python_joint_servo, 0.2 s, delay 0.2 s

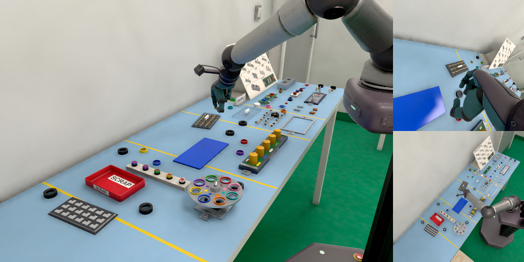R joints -46 66 -62 104 42 27 43, 550 -86 129, 0 0 -100, 39 -92 0, 16, tips 17 25 106, 17 69 107, 6 43 74, -10 40 65, -21 39 59. Torso joints 759. Base. Camera 420 962 517, 18 -90 -41, -98 -19 0
arm.servo_j([-0.800, 1.155, -1.084, 1.811, 0.732, 0.466, 0.744])
arm.gripper.move(0.016)
arm.move_thumb(0.017, 0.025, 0.106)
arm.move_index(0.017, 0.069, 0.107)
arm.move_middle(0.006, 0.043, 0.074)
arm.move_ring(-0.010, 0.040, 0.065)
arm.move_little(-0.021, 0.039, 0.059)
torso.move(0.759)
base.move(0.000, 0.000, 0.000)

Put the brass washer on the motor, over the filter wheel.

arm.servo_j([-0.382, 1.097, -0.953, 1.676, 0.714, 0.357, 0.504])
arm.gripper.move(0.020)
arm.move_thumb(0.016, 0.023, 0.106)
arm.move_index(0.016, 0.072, 0.107)
arm.move_ring(-0.010, 0.041, 0.065)
